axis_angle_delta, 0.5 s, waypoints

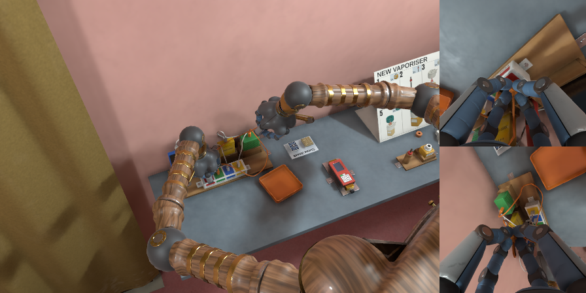R 739 -50 250, 42 12 -90, -19 98 4, 4, tips 0 -11 179, 14 0 179, 1 13 179, -11 0 178. L 794 166 70, 9 -16 -98, 18 97 -14, 5, tips 0 13 178, 14 0 179, 0 -12 179, -17 0 179. Base. Camera -44 514 1425, 54 -27 -80, -51 -86 -6

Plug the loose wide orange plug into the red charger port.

right position: 0.9 1.6 0.3; rotation: 0.26 0.31 -0.91 8.5; gripper: 0.0; thumb: 0.0 2.2 -1.5; index: -3.2 -0.1 -2.2; middle: 0.0 -3.2 -2.3; ring: 2.9 0.0 -2.2
left position: -0.1 0.1 1.2; rotation: 0.87 -0.41 0.27 0.1; gripper: 1.8; thumb: 0.0 0.5 0.0; index: 0.6 0.0 -0.1; middle: 0.0 -0.8 0.0; ring: -0.4 0.0 -0.1
